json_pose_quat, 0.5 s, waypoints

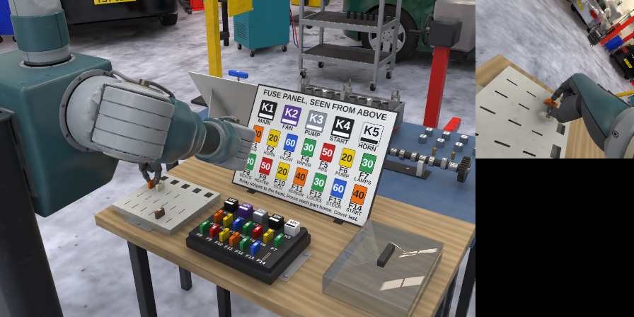R 473 279 896, 0 1 -100, 0 100 1, 4, tips 15 33 124, 16 61 125, 6 43 74, -10 40 66, -22 39 60. Base. Camera -364 -674 1610, 70 53 -47, 59 -81 -4
{"arm": {"position": [0.473, 0.279, 0.896], "rotation": [0.000, 0.002, 1.000, 0.004], "gripper": 0.004, "thumb": [0.015, 0.033, 0.124], "index": [0.016, 0.061, 0.125], "middle": [0.006, 0.043, 0.074], "ring": [-0.010, 0.040, 0.066], "little": [-0.022, 0.039, 0.060]}, "base": [0.000, 0.000, 0.000]}

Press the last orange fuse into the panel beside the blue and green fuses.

{"arm": {"position": [0.472, 0.279, 0.894], "gripper": 0.000, "thumb": [0.015, 0.039, 0.124], "index": [0.016, 0.055, 0.125], "ring": [-0.010, 0.040, 0.065]}}
